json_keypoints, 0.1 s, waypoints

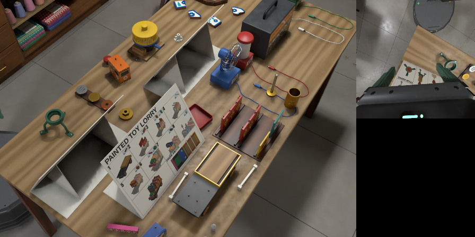R 411 -280 277, 0 0 -100, 0 100 0, 110. Base. Camera 1064 -1014 1379, -2 59 -80, 100 5 0
{"arm": {"points": [411.3, -280.0, 397.0, 411.2, -344.9, 276.9, 411.2, -214.9, 277.0]}, "base": [0.0, 0.0, 0.000]}

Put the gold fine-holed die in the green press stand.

{}
